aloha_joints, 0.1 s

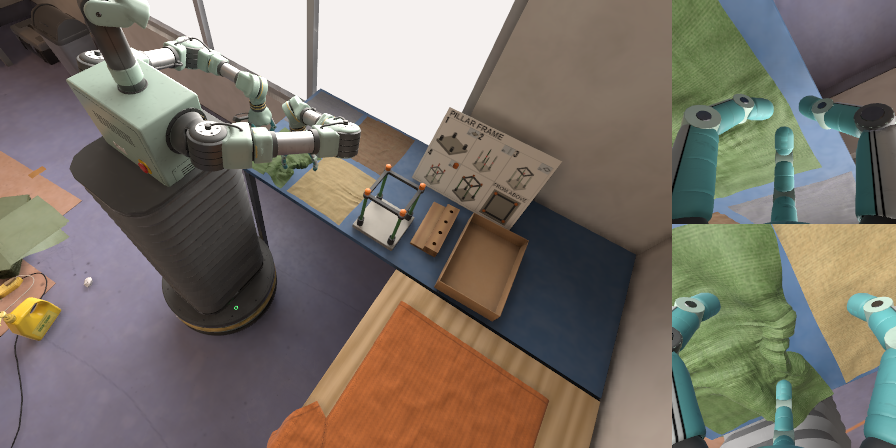R joints 79 39 -105 113 -137 94 19, 425 -195 840, 0 -9 -100, -86 -50 5, 118, tips 0 -67 147, 58 33 147, -58 33 147. L joints 71 16 -93 101 102 -103 29, 427 13 838, 0 0 -100, 0 100 0, 25, tips 0 23 144, 17 -10 142, -17 -9 142. Torso joints 405. Base. Camera -296 -799 1875, 46 26 -85, 59 -81 7
[1.233, 0.279, -1.629, 1.771, 1.777, -1.798, 0.511, 0.18, 0.000, 0.023, 0.144, 0.017, -0.010, 0.142, -0.017, -0.009, 0.142, 1.378, 0.683, -1.830, 1.972, -2.385, 1.643, 0.334, 0.83, 0.000, -0.067, 0.147, 0.058, 0.033, 0.147, -0.058, 0.033, 0.147, 0.405, 0.000, 0.000, 0.000]

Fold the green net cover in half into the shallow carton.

[1.231, 0.257, -1.633, 1.759, 1.775, -1.797, 0.520, 0.34, 0.000, 0.032, 0.147, 0.028, -0.016, 0.146, -0.028, -0.016, 0.146, 1.368, 0.684, -1.819, 1.979, -2.384, 1.629, 0.345, 0.71, 0.000, -0.062, 0.147, 0.048, 0.027, 0.147, -0.047, 0.027, 0.147, 0.405, 0.000, 0.000, 0.000]
